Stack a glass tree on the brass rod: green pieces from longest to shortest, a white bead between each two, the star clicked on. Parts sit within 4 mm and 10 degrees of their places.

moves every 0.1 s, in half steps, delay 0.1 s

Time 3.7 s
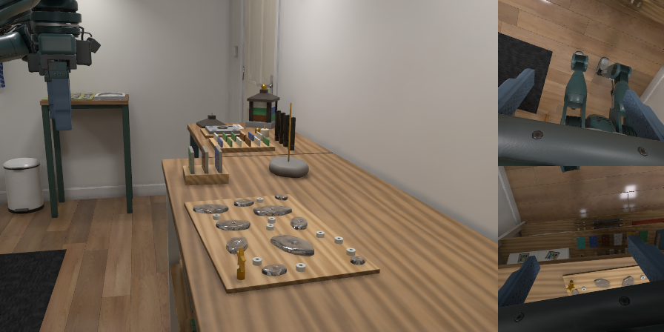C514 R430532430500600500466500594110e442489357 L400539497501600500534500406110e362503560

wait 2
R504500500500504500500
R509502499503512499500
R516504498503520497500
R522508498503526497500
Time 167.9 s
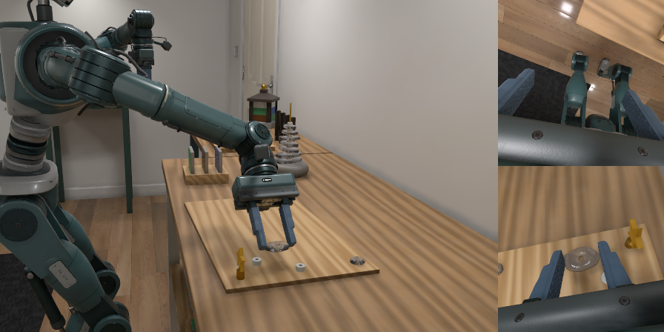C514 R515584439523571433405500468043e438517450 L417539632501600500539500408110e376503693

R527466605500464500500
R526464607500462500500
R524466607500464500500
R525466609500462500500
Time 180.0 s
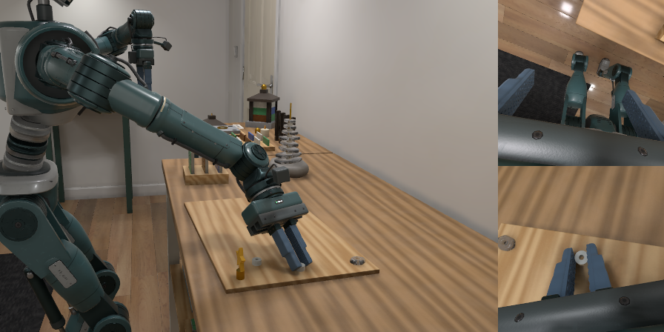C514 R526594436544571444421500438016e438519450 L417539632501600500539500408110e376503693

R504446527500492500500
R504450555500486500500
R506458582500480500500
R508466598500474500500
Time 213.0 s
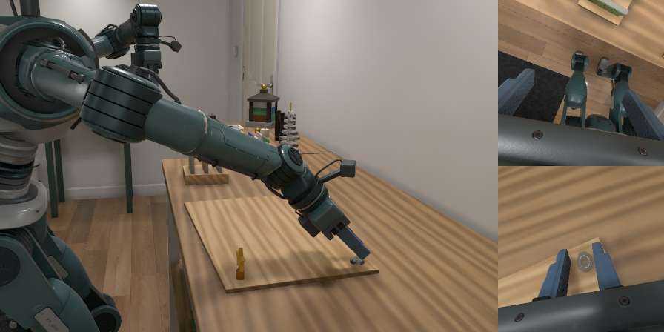C514 R554591445570571505507500400029e460522401 L432539578501600500538500408110e392503639

R500514500
R500516500
R500512500
R500508500
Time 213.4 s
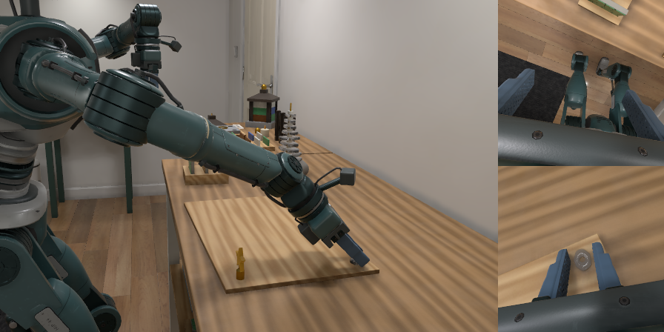C514 R554594445570571505507500400029e461523401 L432539578501600500538500408110e392503639

hold
hold
R500504500500500500471
hold
hold
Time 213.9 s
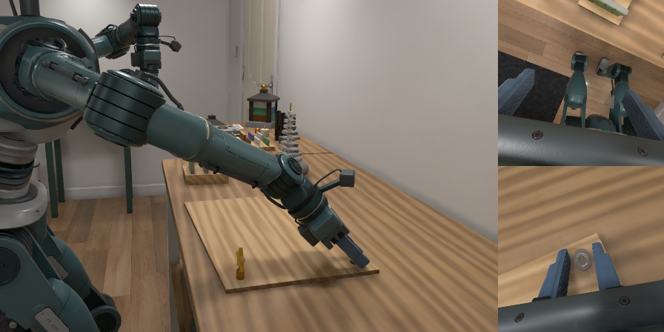C514 R554594445571571505507500400027e461523401 L432539578501600500538500408110e392503639

hold
hold
hold
R498494499
R500480500
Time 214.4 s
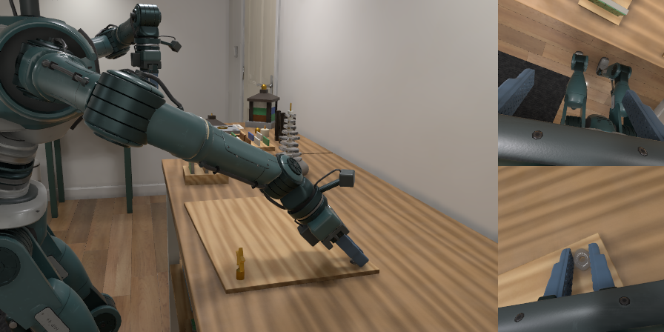C514 R554594445571571505507500400021e461523401 L432539578501600500538500408110e392503639

R501456509500498500500
R498440521500496500500
R494434547500492500500
R490438569500488500500
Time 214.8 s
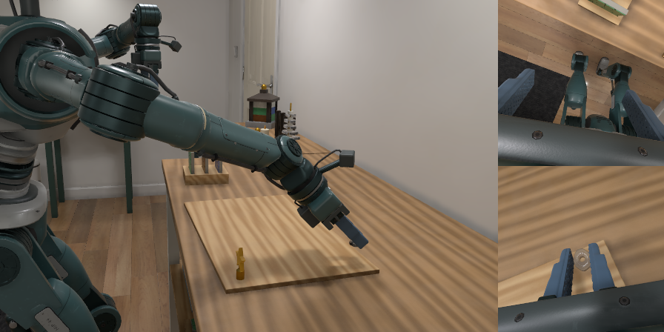C514 R553585448570571506509500400021e460521400 L432539578501600500538500408110e392503639

R488440585500486500500
R487440587500486500500
R488438590500486500500e529484524
R488440590500486500500
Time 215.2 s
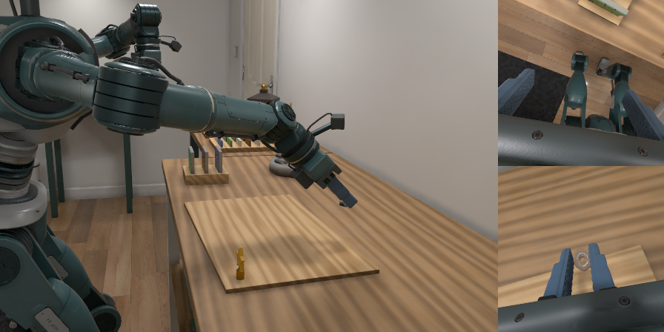C514 R550571466569571514519500402021e463520403 L432539578501600500538500408110e392503639

R488440590500486500500
R487442587502484501500
R486440589502484501500
R486440589500486500500
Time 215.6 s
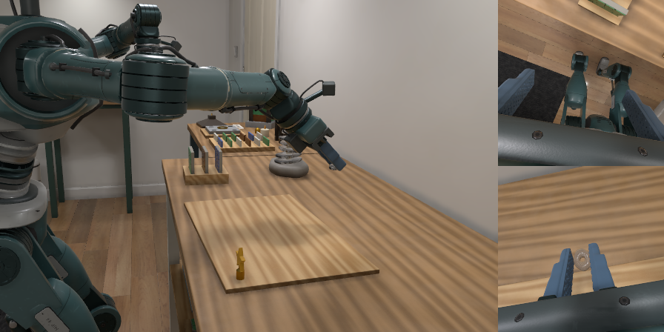C514 R548559485567571521530500405021e469516409 L432539578501600500538500408110e392503639

R486438589500486500500e535478548
R487440587500484500500e532470549
R486442589500484500500e532474554
R487446592500486500500e532478560
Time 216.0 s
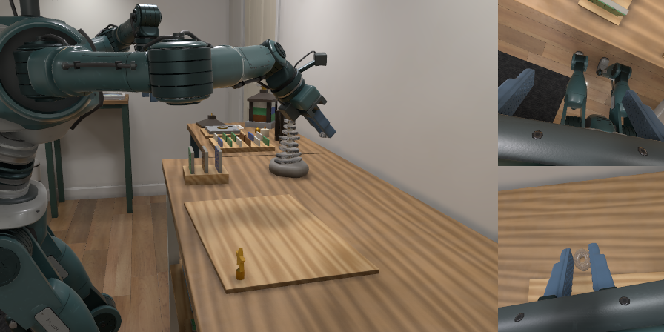C514 R545546504564571529541500409021e477512419 L432539578501600500538500408110e392503639

R486452595500486500500
R485462597500488500500
R483472601501488498500
R483484601501490498500
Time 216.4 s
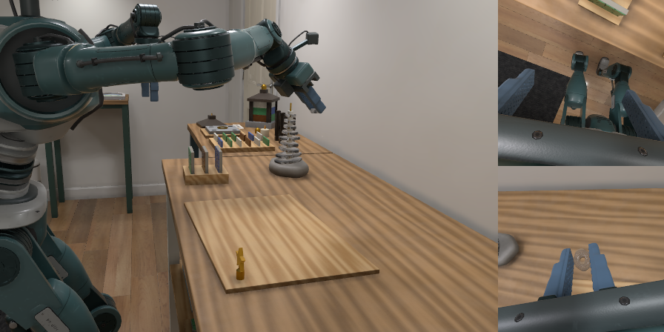C514 R541536525561571535549500413021e484507433 L432539578501600500538500408110e392503638

R486494589502492501500
R488502575502492501500
R492506553
R494504532
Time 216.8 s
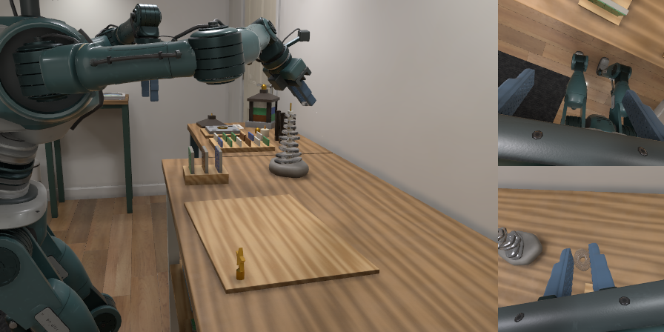C514 R538535544559571539555500416021e488507450 L432539578501600500538500408110e392503638

R497502514
hold
hold
hold
hold
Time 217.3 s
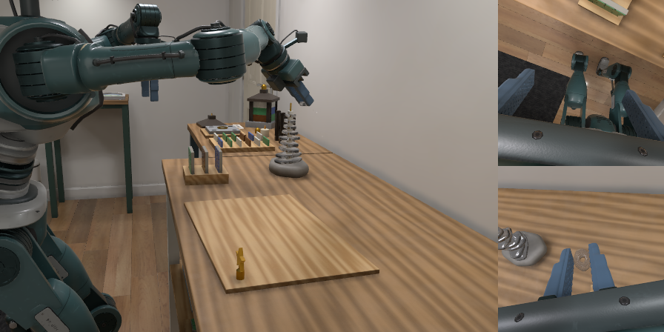C514 R538536546559571539555500416021e488507452 L432539578501600500538500408110e392503638

hold
B500503500
B501507500
B502512500
B503517500
B504522500
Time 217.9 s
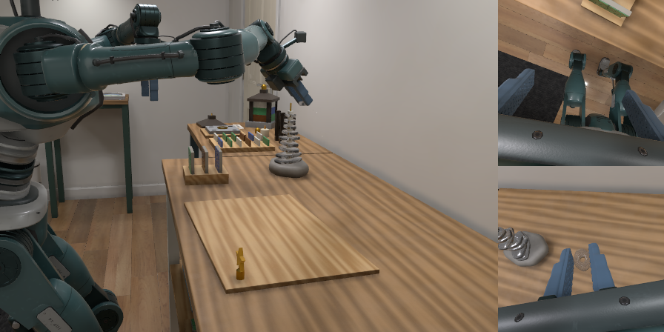C514 R537536548559571539555501416021e487507454 L432539580501600500538500408110e391503641

B505526500
B506530499
B506533499
B506535500
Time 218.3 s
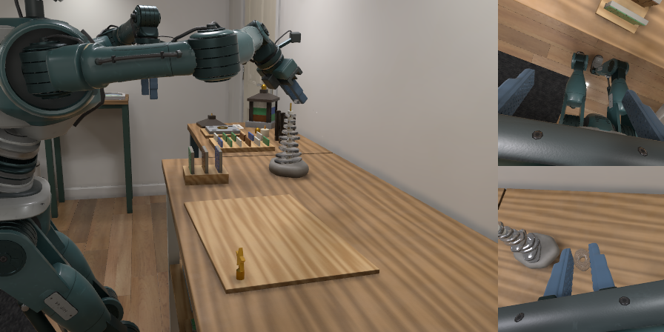C514 R535536559559571539555501416021e485507465 L430539591501600500538500408110e389503652

B506536500
B507537499
B507537499
B507537500
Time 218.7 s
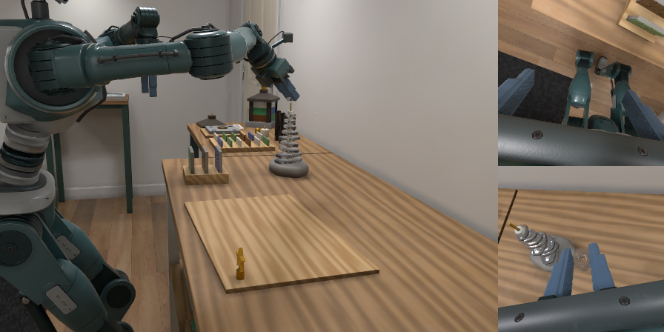C514 R531535574559571539555500416021e481507480 L426539606501600500538500408110e386503667

B506536500
B506534500
B506531500
B505528499
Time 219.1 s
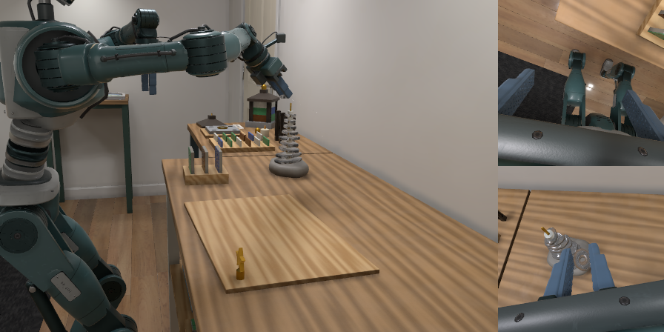C514 R528535591559571539555500416021e477507499 L422539623501600500538500408110e382503686

B504524499
B503520500
B503516500
B502511500
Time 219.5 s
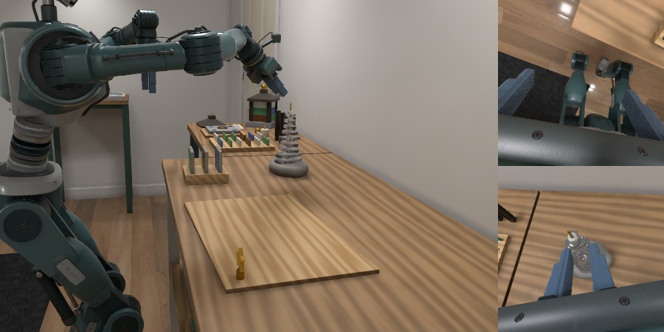C514 R526535600559571539554500416021e475507506 L420539632501600500538500408110e380503693

B501506500
hold
hold
hold
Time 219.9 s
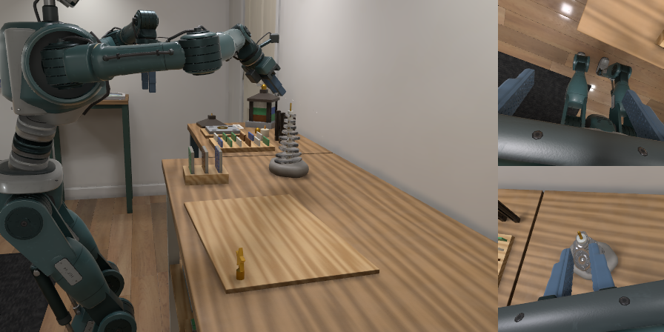C514 R525536603559571539554500416021e475507509 L420539635501600500538500408110e379503696

hold
hold
R505502504
R513504510
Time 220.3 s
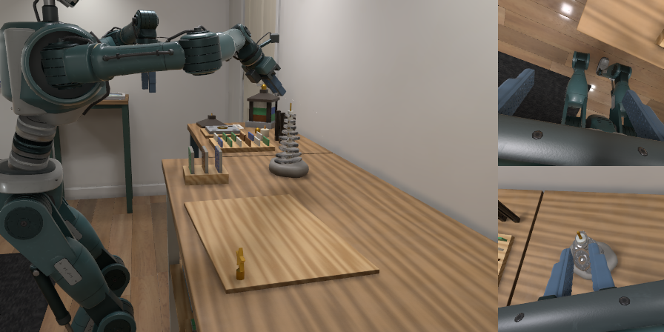C514 R525536602559571539554500416021e475507509 L420539635501600500538500408110e379503696

R525508519
R532512523
R533514524
R530516521
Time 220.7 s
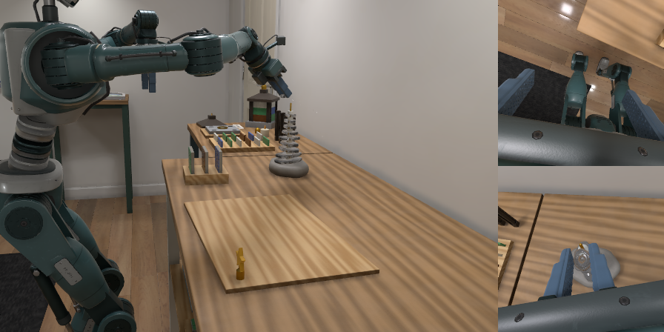C514 R531537607559571539554501416021e475508513 L420539635501600500538500408110e379503696

R521512517
R513508510
R507504505
hold
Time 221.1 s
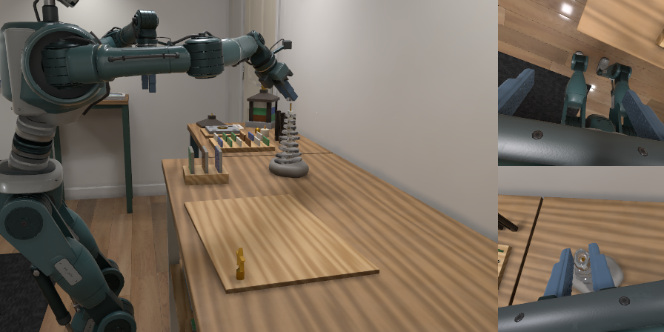C514 R535540610559571539554500416021e476509519 L420539635501600500538500407110e379503696

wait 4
R501500498
hold
hold
hold
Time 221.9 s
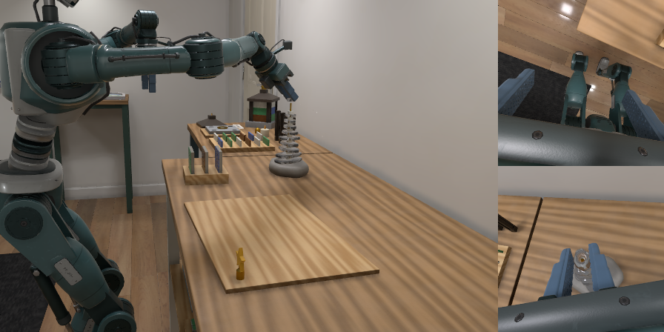C514 R535540609559571539554501416021e476509519 L420539635501600500538500408110e379503696

R501502503
R503506503
R501508503500498500500
R499510502
R500512500
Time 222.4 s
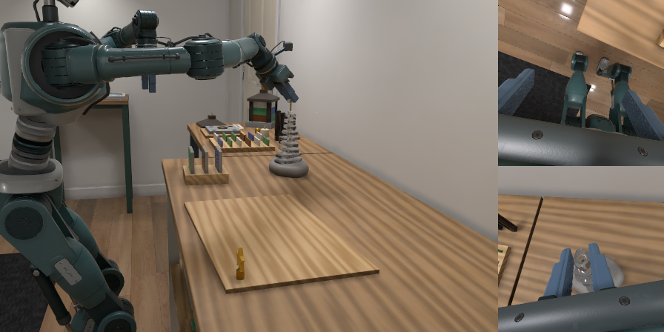C514 R535541610559571539555501417021e476510519 L420539635501600500538500408110e379503696

R500516500
R500522500
R500526500
R500520500
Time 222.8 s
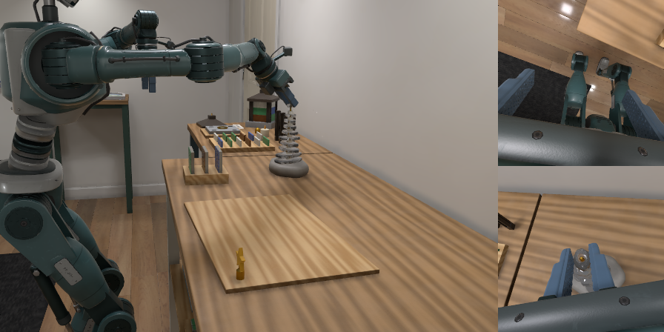C514 R535545610559571539555500417021e476512519 L420539635501600500538500408110e379503696

R500514500
hold
hold
hold
